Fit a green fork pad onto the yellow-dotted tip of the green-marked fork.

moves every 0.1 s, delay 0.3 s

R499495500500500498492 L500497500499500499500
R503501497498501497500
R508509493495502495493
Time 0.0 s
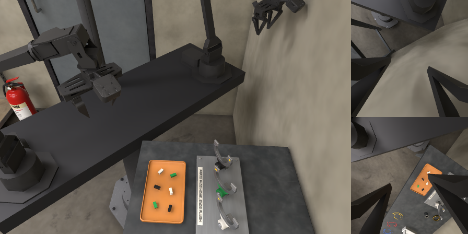C545 R448618374499600500576501565066 L584617481499600501576500565066

R516522487490504493500
R524534482486506491492
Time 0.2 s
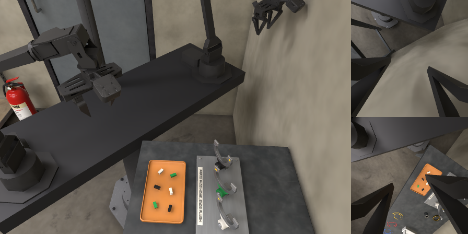C545 R448618374499600500576501565058 L584617481499600501576500565066

R530542479484507489500
R534547477482508488492
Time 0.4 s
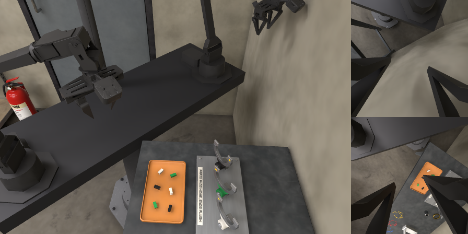C545 R450620372500600497577502564051 L584617481499600501576500565066

R536549477482507488500
R537549477481507488493
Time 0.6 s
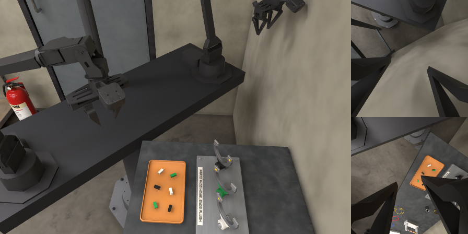C545 R454626369505599489580503560043 L584617481499600501576500565066

R537549476481506489500
R537549475481507489496
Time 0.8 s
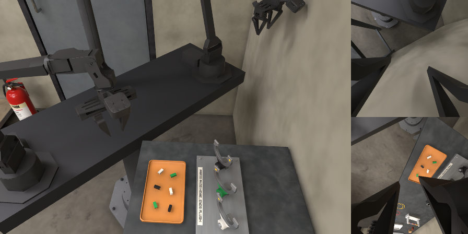C545 R459634365510597479583504556035 L584617481499600501576500565066

R535549475481506489500
R533549475481506488500
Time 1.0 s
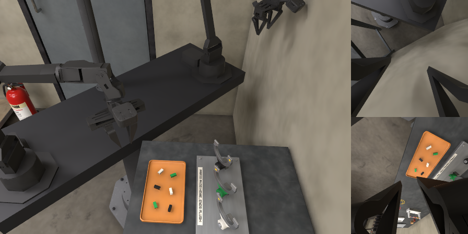C545 R465642361514594468586504551028 L584617481499600501576500565066

R530548477482505489500
R527546479483504490500
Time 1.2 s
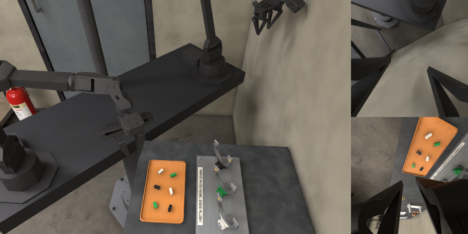C545 R470651357517589458589505546024 L584617481499600501576500565066

R521542482484504491500
R515537484486503492500
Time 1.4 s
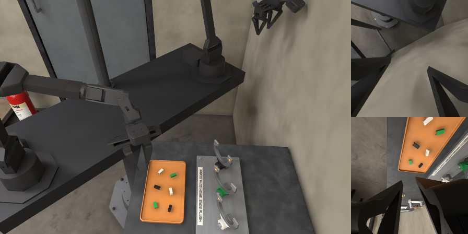C545 R474657354519585451591504542024 L584617481499600501576500565066

R510531487488502493500
R507525489491501495500
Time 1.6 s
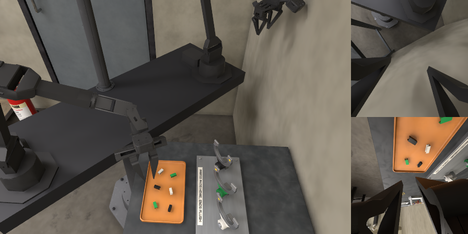C545 R479667349522577440593502537024 L584617481499600501576500565066

R505519492494500497500
R504512495
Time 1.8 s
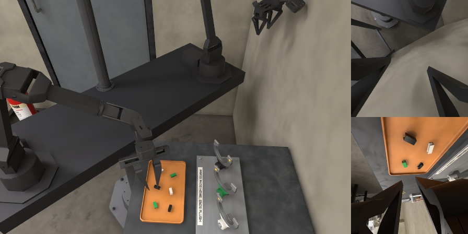C545 R481674346523571434594501534024 L584617481499600501576500565066

R503507497498499499500
hold
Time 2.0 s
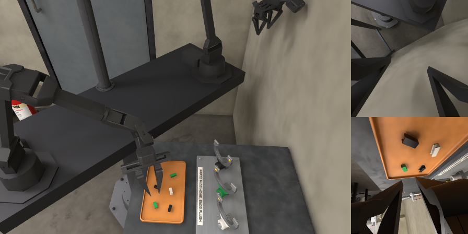C545 R482678345524567430595500533024 L584617481499600501576500565066

hold
hold
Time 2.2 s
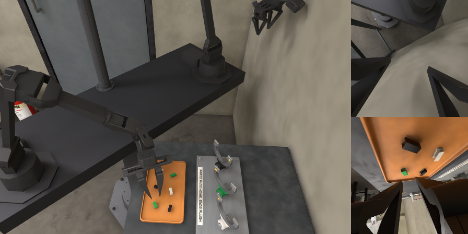C545 R482681344524566429594500533024 L584617481499600501576500565066

R501499498
R500503494499499500500
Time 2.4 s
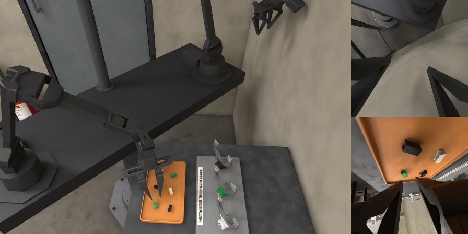C545 R482682344525566429594501533024 L584617481499600501576500565066

R498507489
R499508487
R500507489
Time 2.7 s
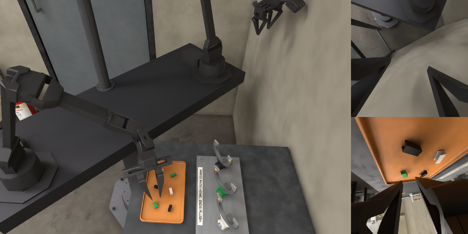C545 R483682344525566429594501533024 L584617481499600501576500565066

R501505493499500499500
hold
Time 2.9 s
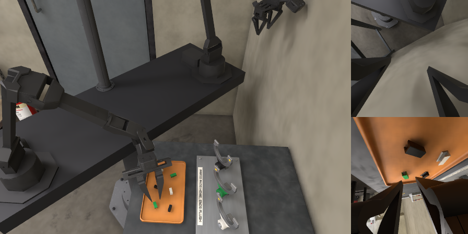C545 R482683343525566429594501534024 L584617481499600501576500565066

hold
hold
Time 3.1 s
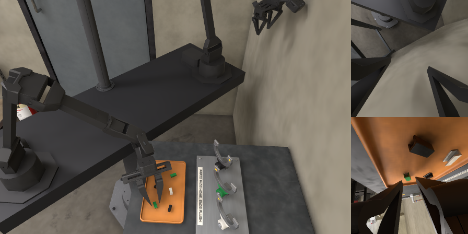C545 R482685341524566429594501534024 L584617481499600501576500565066

hold
R501498498500500500476
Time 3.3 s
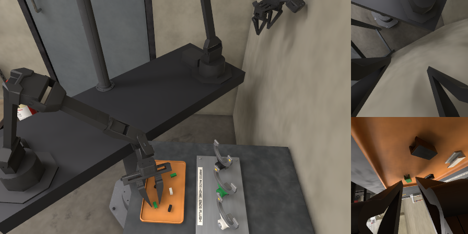C545 R482686341525565428594501533024 L584617481499600501576500565066

hold
hold
R501498499500500499500
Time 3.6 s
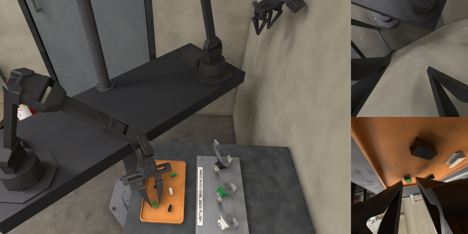C545 R482686341525565428594501534024 L584617481499600501576500565066

R504488500500500498500
R508470502500499496500
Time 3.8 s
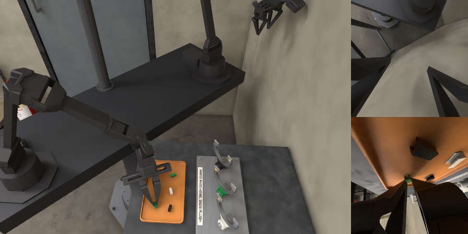C545 R482686341525565428594502534008 L584617481499600501576500565066

R515451505500498495500
R525433508501496494500
R533428511501495494500
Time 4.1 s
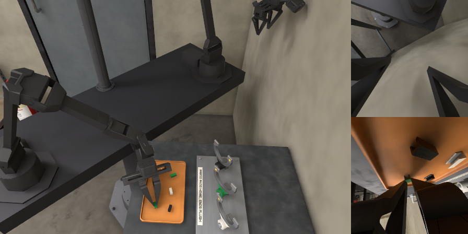C545 R482686341524565428594502534008 L584617481499600501576500565066

R537434513501494496500
R541440515501494496500
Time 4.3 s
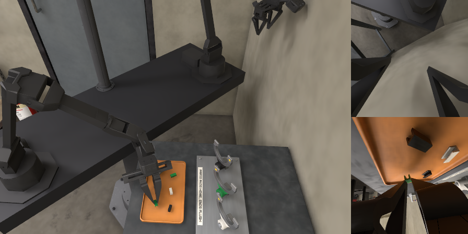C545 R483681341525566429593503535008 L584617481499600501576500565066

R547443518501494496500
R552451520501494496500
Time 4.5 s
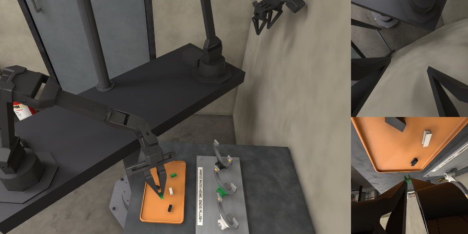C545 R488672342528566430592503539008 L584617481499600501576500565066

R555461522501494497500
R555470522501495497500
